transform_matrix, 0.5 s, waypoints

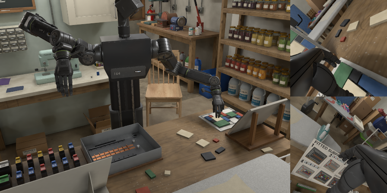R 490 -287 461, 0 0 -100, 100 0 0, 81, tips 13 -10 103, 18 89 104, 3 90 105, -11 90 102, -24 88 86. L 163 532 66, 8 0 -100, -98 19 -8, 68, tips 12 1 105, 20 -79 106, 5 -79 105, -8 -34 55, -18 -33 50. Base. Camera 1478 -191 837, -90 19 -41, 22 98 -3
right matrix: 0.000 1.000 -0.002 0.490 1.000 0.000 -0.001 -0.287 -0.001 -0.002 -1.000 0.461; gripper: 0.081; thumb: 0.013 -0.010 0.103; index: 0.018 0.089 0.104; middle: 0.003 0.090 0.105; ring: -0.011 0.090 0.102; little: -0.024 0.088 0.086
left matrix: -0.193 -0.978 0.077 0.163 -0.981 0.193 -0.005 0.532 -0.010 -0.077 -0.997 0.066; gripper: 0.068; thumb: 0.012 0.001 0.105; index: 0.020 -0.079 0.106; middle: 0.005 -0.079 0.105; ring: -0.008 -0.034 0.055; little: -0.018 -0.033 0.050
base: 0.000 0.000 0.000

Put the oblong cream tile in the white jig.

right matrix: 0.000 1.000 -0.003 0.490 1.000 0.000 0.001 -0.287 0.001 -0.003 -1.000 0.461
left matrix: -0.743 -0.669 0.010 0.234 -0.669 0.743 -0.007 0.325 -0.002 -0.012 -1.000 0.054; thumb: 0.013 0.001 0.105
